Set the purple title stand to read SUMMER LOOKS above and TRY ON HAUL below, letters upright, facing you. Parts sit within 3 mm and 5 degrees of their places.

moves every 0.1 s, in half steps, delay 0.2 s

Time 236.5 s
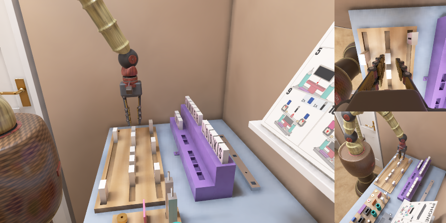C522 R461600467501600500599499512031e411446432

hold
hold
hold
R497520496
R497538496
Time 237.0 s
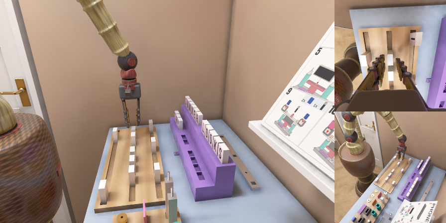C522 R460602467500600500599500512031e412447432

R497548496
R500540500501500498481
R499528497
R497516496
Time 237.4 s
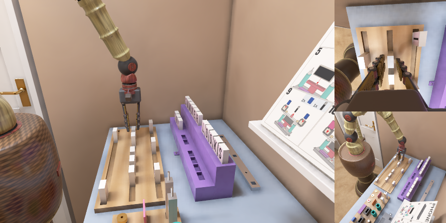C522 R460608467500600500599500512031e414451434

hold
hold
hold
hold
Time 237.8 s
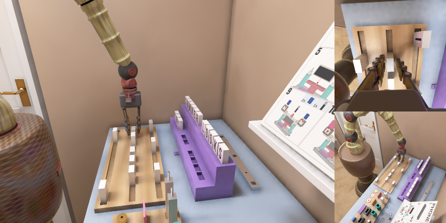C522 R460612467500600500599500512031e416453436

hold
hold
hold
hold
R501478498
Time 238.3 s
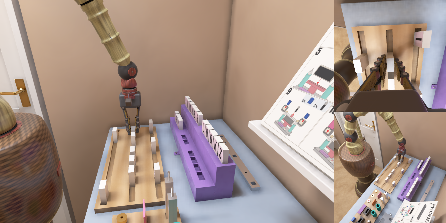C522 R460611467500600500599500512019e416453436

R504456497
R522440493
R539444486
R569450479
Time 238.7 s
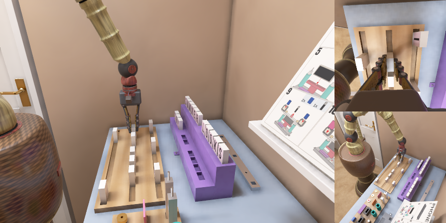C522 R460607467500600500599499512017e414450434

R588460473499500502500
R600472466
R605480466
R605488466
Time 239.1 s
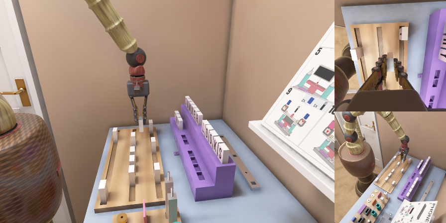C522 R470598464500600500599500512017e416447429

R605492466
R605496466
R605500466
R599508467
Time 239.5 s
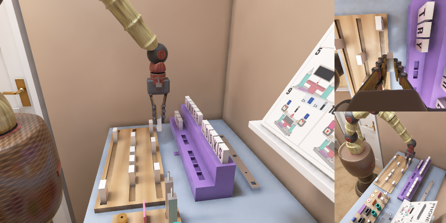C522 R493594457499600500599501512017e426452425

R589514471
R560522479
R532524489
R509518496
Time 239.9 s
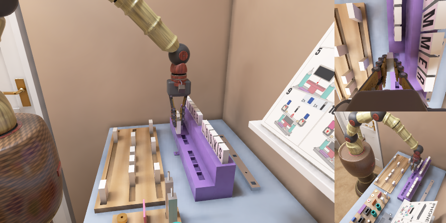C522 R513595450499600500599501512017e438460423

R501508498
hold
hold
hold
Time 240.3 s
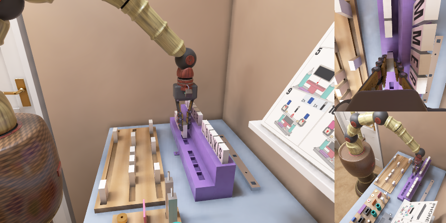C522 R518598449500600500599500512017e441464422

hold
R497500501
Re510498507
hold
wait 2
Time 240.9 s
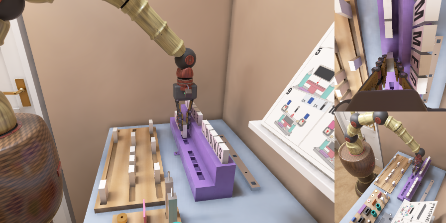C522 R518598449500600500599500512017e441464423

R496504498
R498508499
R498512499
R498512499
R496514498
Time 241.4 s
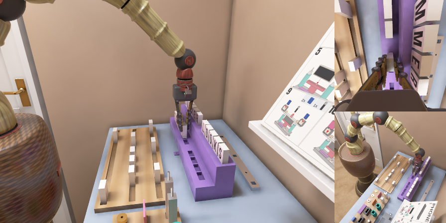C522 R518599449500600500599500512017e441464423

R496516498
R499516497
R499514497
hold
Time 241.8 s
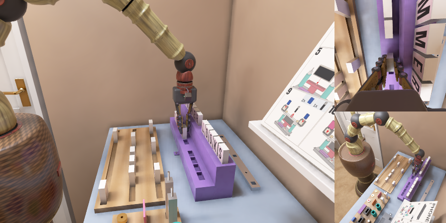C522 R518602449500600500599500512017e442465423

R498504499
hold
hold
R496504498500500500510
R496504498500500500505
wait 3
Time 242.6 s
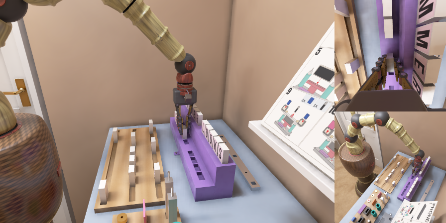C522 R518603449500600500599500512017e443466423

hold
R498498499
hold
hold
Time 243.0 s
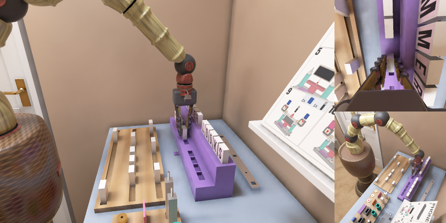C522 R518604449499600500599501512022e443467423

hold
R498476499
R498448499
R498420499
R492416498500500500509
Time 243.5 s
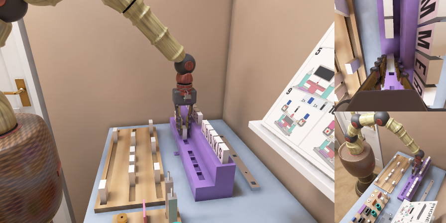C522 R517604449499600500599501512022e442466423

R474426503
R446444509
R417468514
R402482517
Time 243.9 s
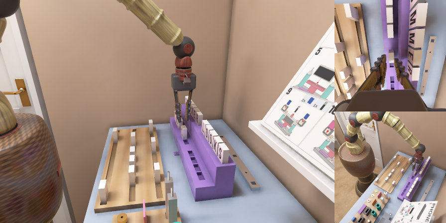C522 R516587450500600500599500512022e436456421

R390498518
R389506520
R387514519
R389516520
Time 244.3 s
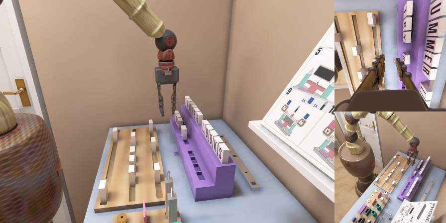C522 R498582453501600500599499512031e423446422

R390518518
R390518518
R390520518
R390524518
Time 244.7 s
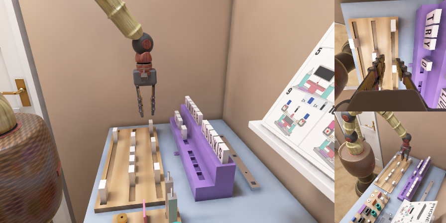C522 R476585458501600500599499512031e412440423

R394532518
R400538516
R412546514
R429550511
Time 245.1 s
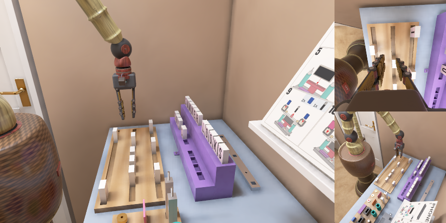C522 R454590462501600500599499512031e402438425

R454548506
R477540502
R492524498
hold
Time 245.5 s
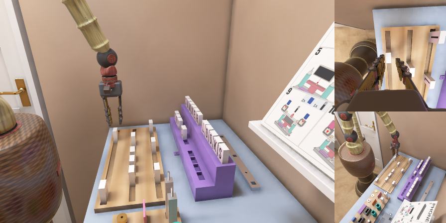C522 R439599465500600500599500512031e400440430

hold
hold
hold
hold
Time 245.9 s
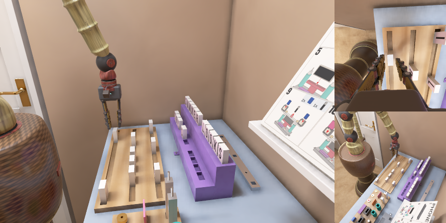C522 R439602465500600500599500512031e401442432

R500500496
hold
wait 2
R498520499
R498540499
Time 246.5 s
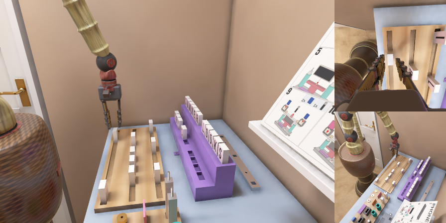C522 R439602465500600500599500512031e401442431

R499548497
R501538498501500498481
R497526496
R497516496
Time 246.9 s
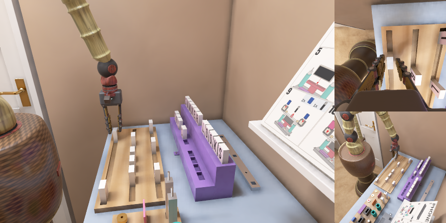C522 R439608465500600500599500512031e404445434

hold
hold
hold
hold
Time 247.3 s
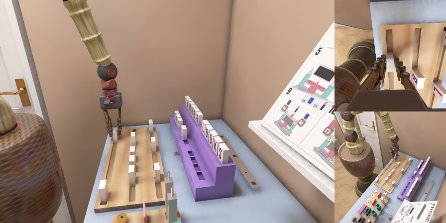C522 R439612465500600500599500512021e406448436

hold
hold
R501478498
R504454497
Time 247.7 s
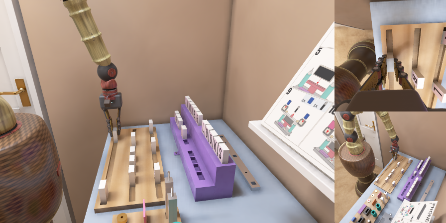C522 R439612465500600500599500512017e406448436

R522434491
R542432483
R568436476
R586442472
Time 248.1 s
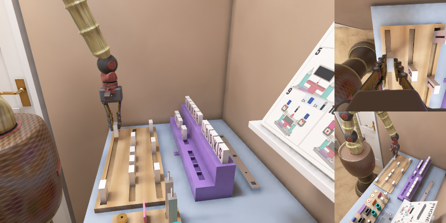C522 R441602464501600500599499512017e403443432

R598452467
R601460464
R603464465
R605466466
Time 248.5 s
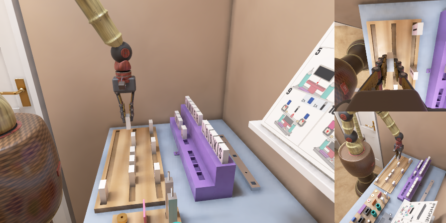C522 R459591458500600501599500512017e405439425

R606468464
R604472463
R604472463
R605472466
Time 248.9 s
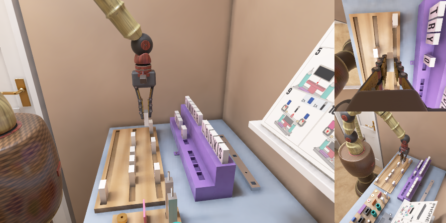C522 R480584451500600500599500512017e413440420

R606476464
R606484464
R600496466
R589508471
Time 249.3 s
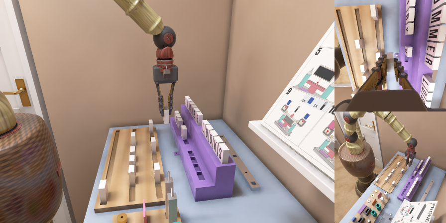C522 R499579445500600500599500512017e423444417

R565528477
R541548485
R517572493
R504586497
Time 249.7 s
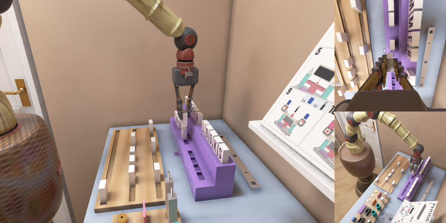C522 R518582439499600500599501512017e434452416

R496578500
R496554500
R497524501
hold
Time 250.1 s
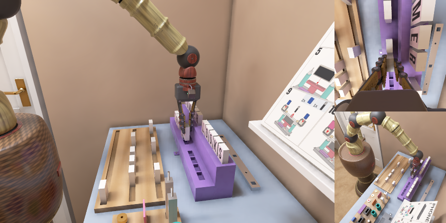C522 R519597438500600500599500512017e441461417

hold
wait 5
R498504499
R497508501
R496512500
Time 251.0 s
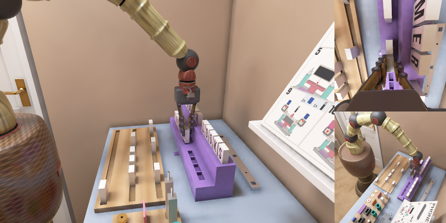C522 R519599438500600500599500512017e441463417

R498512499
R499514497
R498516499
R498516499
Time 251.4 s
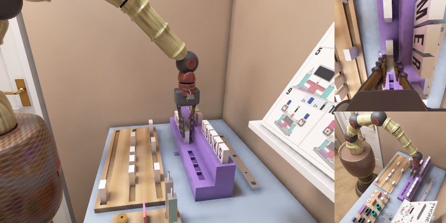C522 R519600439500600500599500512017e442463417

R498514499
hold
hold
R496504498500500500510
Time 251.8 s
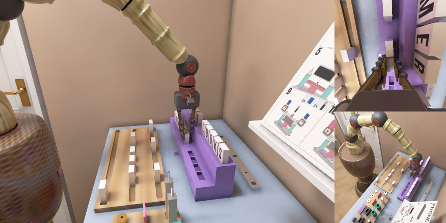C522 R519603439500600500599500512017e443465418

R496504498500500500505
hold
hold
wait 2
R498498499
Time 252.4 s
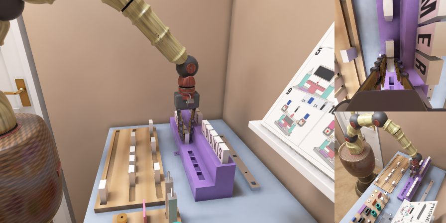C522 R519604439500600500599500512022e443466418

hold
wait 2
R498476499
R498450499
R498420499
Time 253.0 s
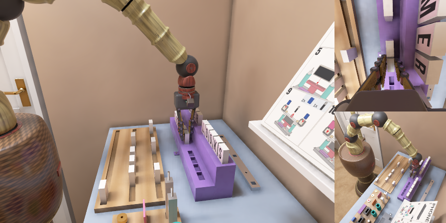C522 R519604439500600500599500512022e443465418

R491414495500500500509
R475422492
R453444483
R423472475
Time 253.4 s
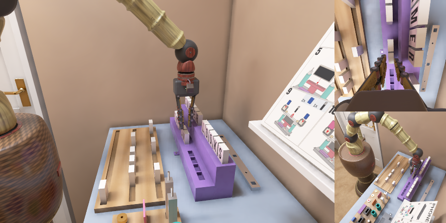C522 R518588438501600500599499512022e438458416

R408490469
R396506467
R394516466
R394524466
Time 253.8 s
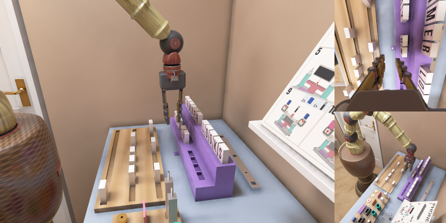C522 R503583434501600500599499512031e427447413

R396528465
R398534466
R402542468
R415554473
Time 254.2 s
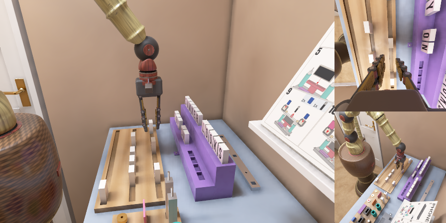C522 R485587428501600500599499512031e416440410

R435558478
R460554486
R479542492
R493524496
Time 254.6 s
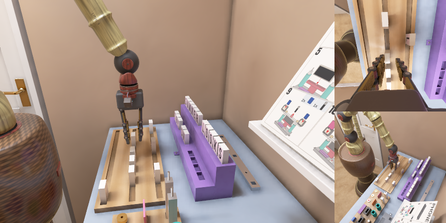C522 R467598422501600500599499512031e412440408

hold
hold
hold
R498500499
R498510499
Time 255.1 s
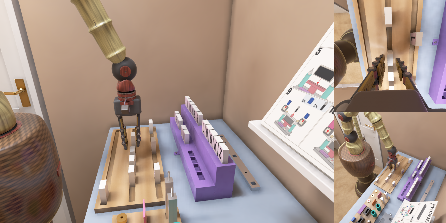C522 R465602422500600500599500512031e415443409

R498530499
R496544498
R498544499
R498534499500500500481
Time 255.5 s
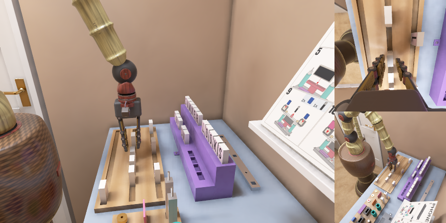C522 R465605422500600500599500512031e416444409

R498522499
R499510497
hold
hold
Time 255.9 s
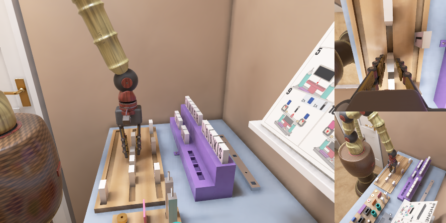C522 R465611422500600500599500512031e421449411

hold
R498502499
hold
hold
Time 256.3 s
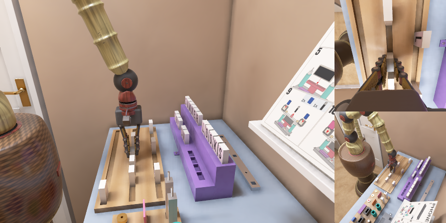C522 R465611422500600500599500512017e421449410

R500476500
R505450498
R529432497
R552438495
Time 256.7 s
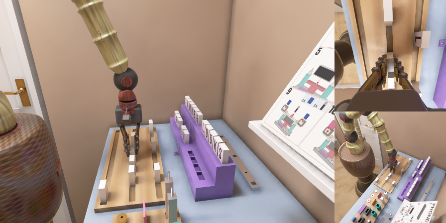C522 R465609422500600500599500512017e420448410

R586450494
R606464491
R615476489
R618484488
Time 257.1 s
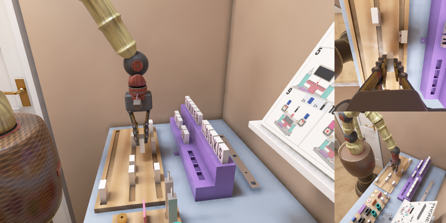C522 R478597421500600500599500512017e418443408

R620492489
R620496489
R615504489
R606512491
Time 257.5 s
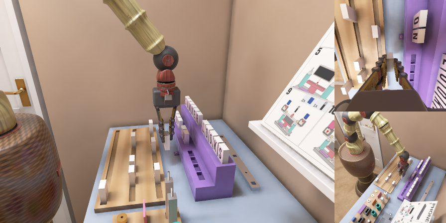C522 R499594419499600500599501512017e429449407

R573524492
R540528496
R512520499
Re514504503
